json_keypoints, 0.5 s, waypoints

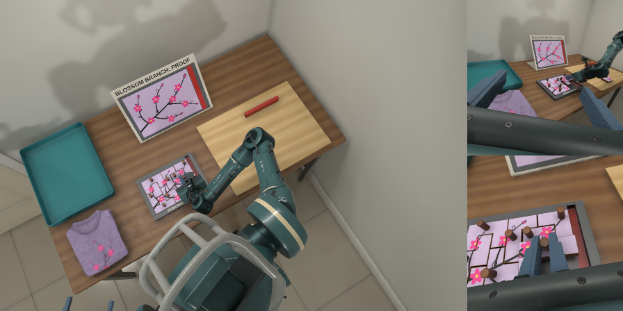R 448 -140 53, 79 -12 -61, -14 -99 1, 13. L 261 326 287, 67 -74 -8, -74 -66 -11, 110. Base. Camera 37 -42 1349, 25 -23 -94, -67 -74 0
{"right": {"points": [353.8, -125.9, 125.9, 450.4, -123.9, 53.0, 445.8, -156.2, 53.2]}, "left": {"points": [180.5, 414.9, 296.7, 212.9, 283.4, 279.7, 309.2, 369.6, 293.9]}, "base": [0.0, 0.0, 0.000]}

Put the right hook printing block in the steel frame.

{"right": {"points": [356.5, -124.1, 112.0, 452.2, -128.3, 39.0, 449.4, -148.1, 39.2]}}
